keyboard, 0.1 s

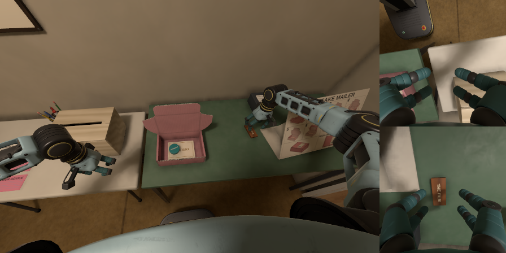R 350 619 440, 0 100 -1, -98 -1 -22, 59, tips 19 -38 131, 19 37 131, -19 38 131, -19 -38 131. L -334 530 171, 0 100 0, -100 0 7, 36, tips 19 26 110, 19 -26 111, -19 -26 110, -19 26 110. Base. Head -8 55. Camera 703, 0 82 57, 100 0 0

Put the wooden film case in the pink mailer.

R> f1
